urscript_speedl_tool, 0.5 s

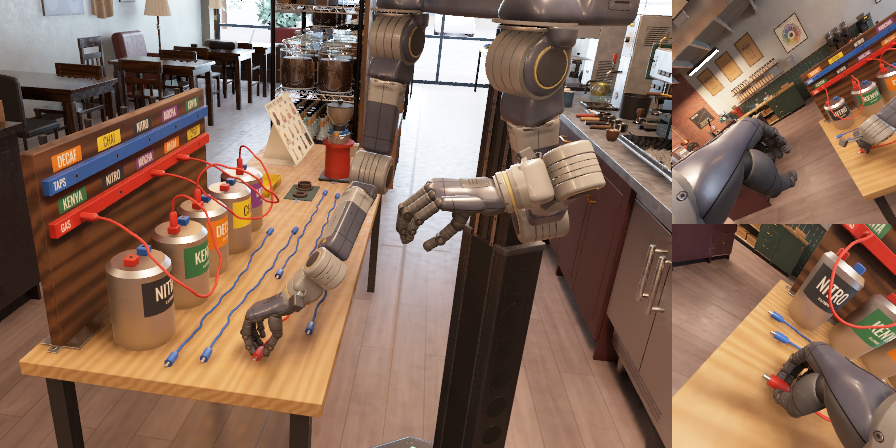R -130 711 1028, -9 99 -7, -97 -7 22, 12, tips 15 34 124, 21 61 125, 4 61 125, -12 56 122, -28 57 109. L 141 337 799, -46 88 13, 88 47 -6, 26, tips 15 -26 124, 21 -67 126, 4 -67 125, -12 -68 122, -28 -69 110. Base. Camera 734, 2 37 93, 100 -4 0

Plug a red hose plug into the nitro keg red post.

speedl(in_tool([-0.030, 0.010, -0.140, -0.06, -0.08, -0.17]), a=5) # right
rq_move(254) # right
set_thumb([-0.001, -0.003, 0.003]) # right
set_index([0.001, 0.001, 0.002]) # right
set_middle([0.001, -0.002, 0.001]) # right
set_ring([0.000, -0.003, 0.001]) # right
set_little([0.000, 0.000, 0.000]) # right
speedl(in_tool([0.001, 0.000, 0.000, 0.00, 0.00, 0.00]), a=5) # left
rq_move(186) # left
set_thumb([0.000, 0.000, 0.000]) # left
set_index([0.000, 0.000, 0.000]) # left
set_middle([0.000, 0.000, 0.000]) # left
set_ring([0.000, 0.000, 0.000]) # left
set_little([0.000, 0.000, 0.000]) # left
set_base([0.000, 0.000, 0.000])
